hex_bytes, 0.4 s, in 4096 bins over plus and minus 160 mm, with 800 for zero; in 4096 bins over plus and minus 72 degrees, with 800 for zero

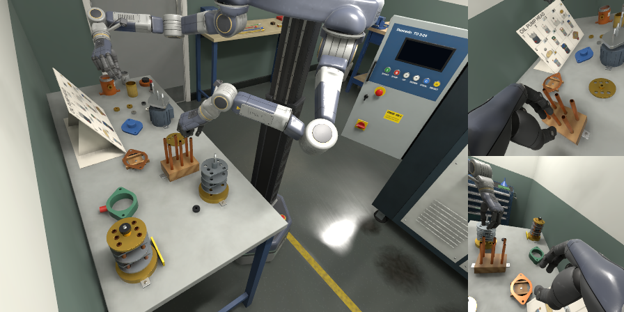R -426 462 970, 36 91 -22, 7 -26 -96, 30, tips 15 24 124, 24 70 125, 6 69 125, -10 40 66, -21 39 60. L -110 576 771, 1 97 26, 100 0 -4, 19, tips 15 -30 124, 24 -64 125, 6 -64 125, -10 -40 66, -22 -39 60. Base. Camera 1613, 5 66 75, 100 -8 0

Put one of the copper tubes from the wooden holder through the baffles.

800800800800800800B0F80080080080080080080080080080080080080080080088678192A7E47EC85CCDD800800800800800800800800800800800800800800800800800800
